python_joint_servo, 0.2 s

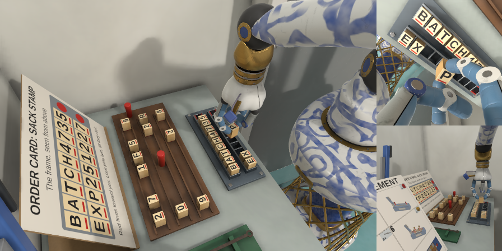R joints -52 50 -94 137 60 64 1, 340 -106 102, 2 0 -100, 17 -99 0, 29, tips 0 29 102, 17 9 147, -17 9 147. Torso joints 550. Base. Camera 627 233 568, -29 -62 -73, -91 42 1
arm.servo_j([-0.908, 0.879, -1.633, 2.390, 1.040, 1.124, 0.018])
arm.gripper.move(0.029)
arm.move_thumb(0.000, 0.029, 0.102)
arm.move_index(0.017, 0.009, 0.147)
arm.move_middle(-0.017, 0.009, 0.147)
torso.move(0.550)
base.move(0.000, 0.000, 0.000)

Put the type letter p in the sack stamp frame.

arm.servo_j([-0.989, 0.931, -1.643, 2.472, 1.104, 1.130, 0.184])
arm.gripper.move(0.014)
arm.move_thumb(0.000, 0.028, 0.102)
arm.move_index(0.010, 0.008, 0.145)
arm.move_middle(-0.011, 0.009, 0.145)
